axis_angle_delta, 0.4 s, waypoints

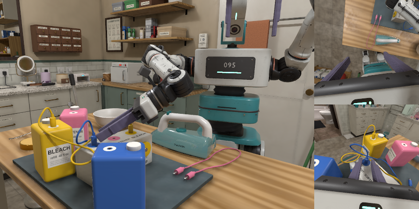R 686 -292 1007, 36 -76 -55, -90 -43 0, 32. L 366 72 1297, 0 0 -100, 0 -100 0, 128. Base. Camera 1211 70 1224, -91 -35 -21, -36 93 1

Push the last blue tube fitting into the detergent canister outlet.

right position: -4.3 1.3 4.3; rotation: 0.67 0.25 -0.70 4.6
left position: 0.0 0.0 0.0
base: 0.0 0.0 0.0
